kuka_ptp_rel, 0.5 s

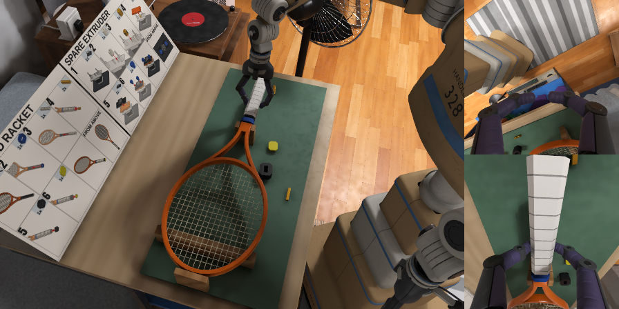R joints 88 57 -105 79 -61 10 -37, 435 -413 76, 12 21 -97, -87 49 0, 30, tips 0 -22 145, 0 24 146. L joints 116 35 -116 123 -70 11 30, 330 247 179, 0 0 -100, 82 57 0, 18, tips 0 18 130, 0 -17 130. Torso joints 551. Base. Camera 696 386 975, -14 -56 -82, -97 23 0

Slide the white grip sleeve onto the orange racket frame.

R: PTP_REL {A1 -0.20, A2 -2.03, A3 0.45, A4 -0.68, A5 -0.17, A6 -0.34, A7 1.33}
R: GRIP(15.0)
L: PTP_REL {A1 -0.03, A2 0.07, A3 -0.05, A4 -0.12, A5 0.02, A6 0.00, A7 -0.18}
L: GRIP(18.0)
